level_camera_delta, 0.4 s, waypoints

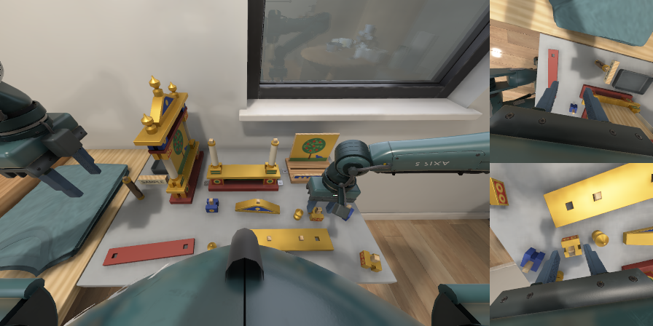R 224 445 245, 1 100 0, -100 1 6, 46. L -328 262 207, 0 100 0, -1 0 100, 48. Base. Head 0 46. Camera 492, 0 72 70, 100 0 0

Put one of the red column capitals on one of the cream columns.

R500530499500500500500 L500500500 B500500500
